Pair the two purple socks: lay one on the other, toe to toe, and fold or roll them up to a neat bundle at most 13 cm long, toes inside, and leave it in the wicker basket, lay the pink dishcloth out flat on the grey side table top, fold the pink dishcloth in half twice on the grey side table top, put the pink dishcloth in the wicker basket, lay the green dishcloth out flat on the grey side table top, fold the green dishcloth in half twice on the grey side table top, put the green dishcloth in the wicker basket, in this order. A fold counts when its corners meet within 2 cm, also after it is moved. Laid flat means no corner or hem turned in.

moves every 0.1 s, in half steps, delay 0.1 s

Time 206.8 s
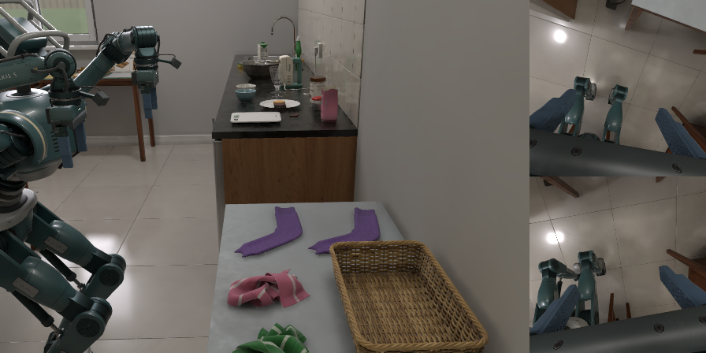C520 R389585512499600500510500400110e321544484 L415577597501600500511500401110e375535659

hold
R500496500 L500496500
R500482500e500482500 L500482500e500482500
R500466500e500464500 L500464500e500464500
R500452500e500454500 L500452500e500454500
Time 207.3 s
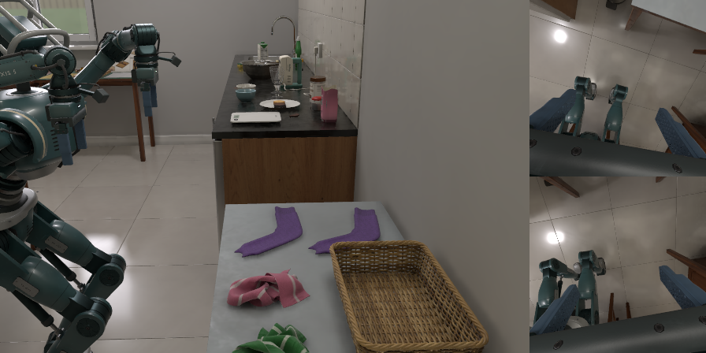C520 R389581512499600500510500400110e321540484 L415573597501600500511500401110e375532659

R500446500e501452502 L500446500e498454496
R500450500e501454502 L500450500e499456498
R500456500e500458500 L500456500e500458500
R500460500e500458500 L500460500e500458500
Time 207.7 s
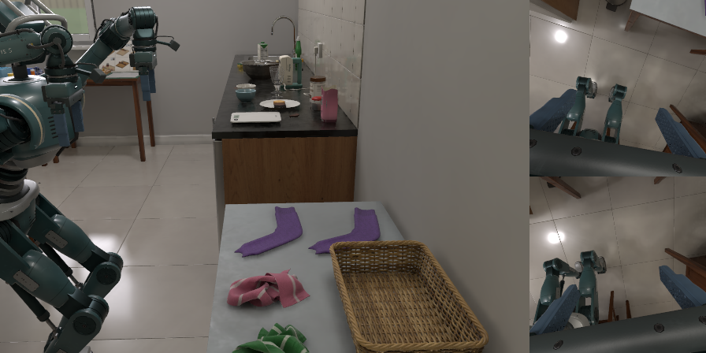C520 R389571512499600500510500400110e321532484 L415563597501600500511500401110e374524659

R500460500e500458500 L500462500e500458500
R500468500e499462498 L500470500e502460504
R500482500e500476496 L500482500e503472505
Re501492497
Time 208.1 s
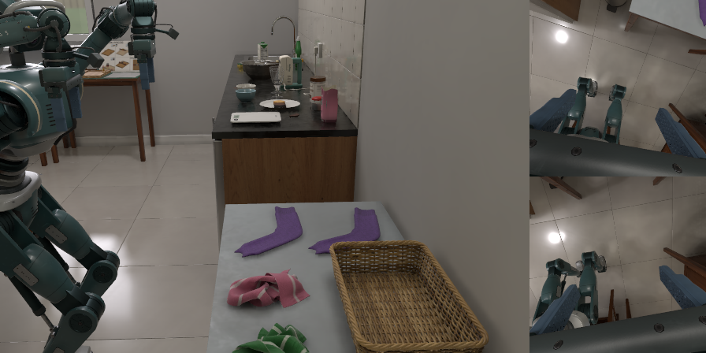C520 R389563512499600500510500400110e321522484 L415556597501600500511500401110e375514659

hold
R500500500 L500500500
hold
hold
B502499500
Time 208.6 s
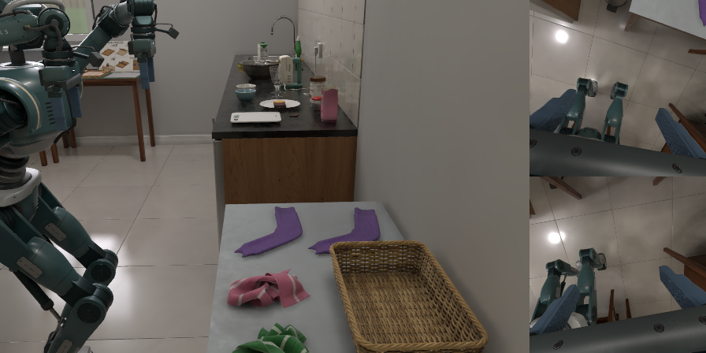C520 R389564512499600500510500400110e321522484 L415556597501600500511500401110e375514659

B506495499
B512491499
B519487498
B524483497
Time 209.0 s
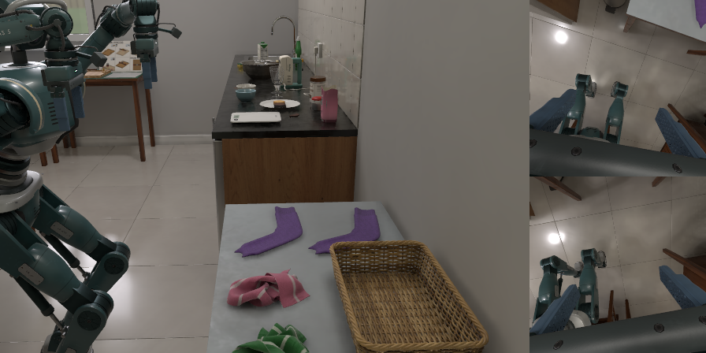C520 R393564509499600500509500400110e326522481 L420556594501600500510500401110e380514656

B529478497
B534475497
B539472496
B543469495
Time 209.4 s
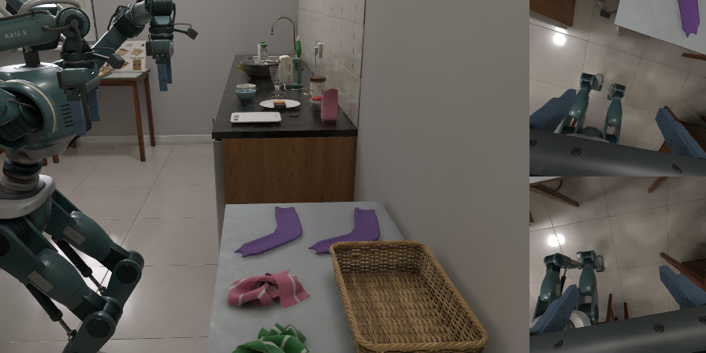C520 R408564499499600500508500400110e340522472 L435556584501600500509500400110e396514647

B546467495
B548465495
B551463494
B552461494
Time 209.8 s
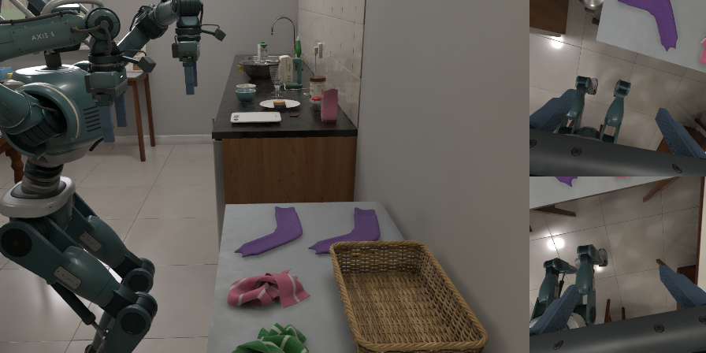C520 R428564485499600500507500400110e359522459 L457556569501600500508500400110e418514633

B553461494
B552462494
B553461494
B552462495
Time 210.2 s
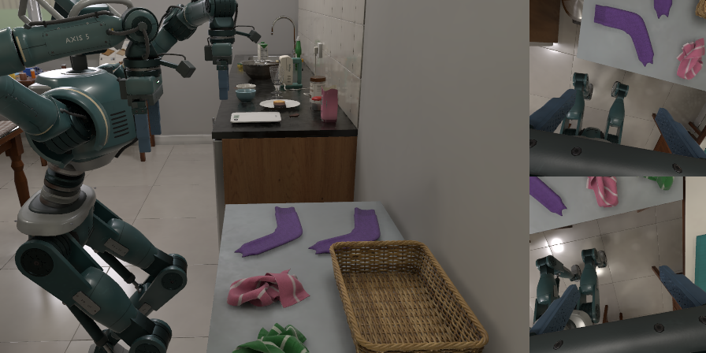C520 R450563468499600500505500400110e381522443 L481556552501600500506500400110e444514616

B550464495
B547466495
B544468495
B541470495
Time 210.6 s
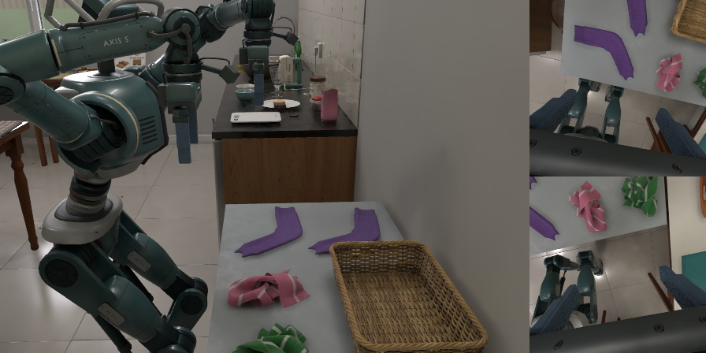C520 R471564453499600500504500400110e401522429 L502556537501600500504500400110e466514601

B537473496
B532477497
B526481497
B521484497
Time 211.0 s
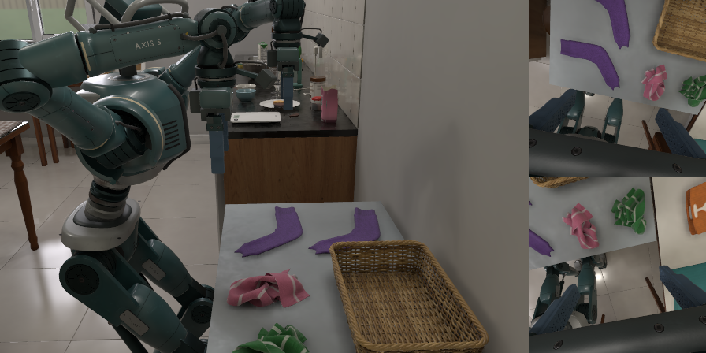C520 R484564443499600500502500400110e414522420 L517556526501600500503500400110e481514591

B516488498
B511492499
hold
hold
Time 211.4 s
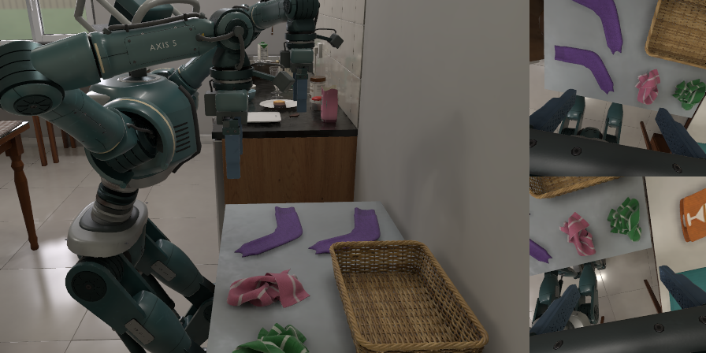C520 R489564439499600500502500400110e419522416 L522556521501600500503500400110e486514587

hold
hold
hold
hold
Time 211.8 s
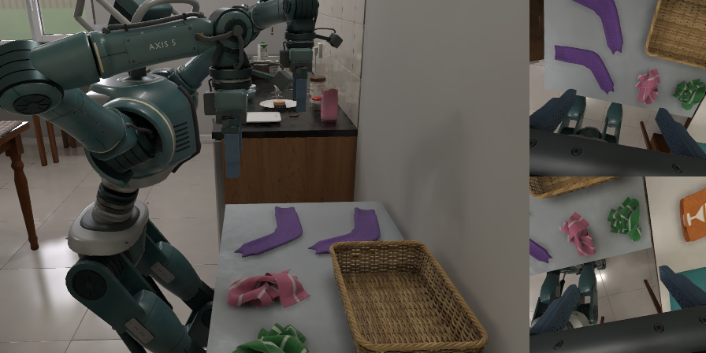C520 R488564439499600500502500400110e418522416 L521556522501600500503500400110e486514587

hold
L513518514499502498460
L529538528499502498460
L544558546499502498460
L551570553496504497460
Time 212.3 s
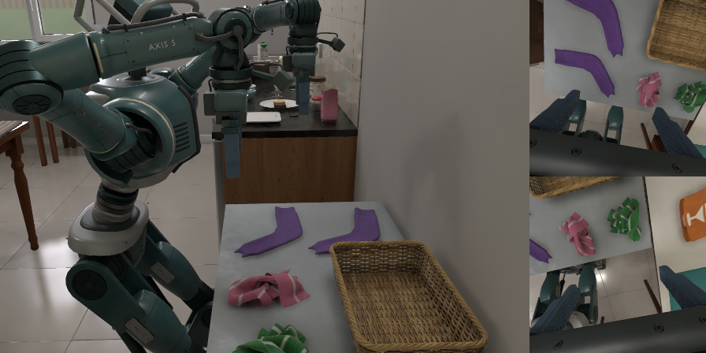C520 R488564439499600500502500400110e419522416 L525561526502600500502500400092e489517593

L558580561496504495460e522532556
L564584565497506495463e519534555
L565584567497506495500e521540550
L563584563497504495500e520544548
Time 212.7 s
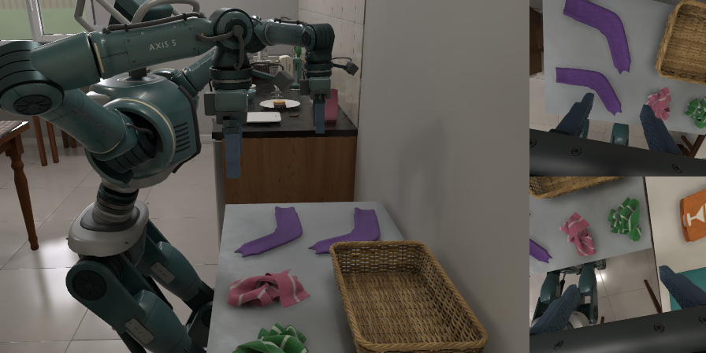C520 R488563439499600500502500400110e418522416 L538579539505600497498497400056e494525604

L564586565497504495500e518546542
L564584565497504495500
L564582565497504495500
L565584567497506495500
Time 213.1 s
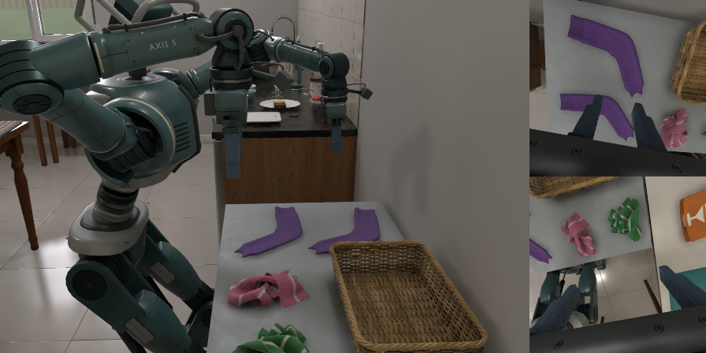C520 R488564439499600500502500400110e418522416 L552597554508600495495496400041e498536613

L562584566497506495500
L564586565497504493500e511552519
L563584563497504493500
L563584563499504494500
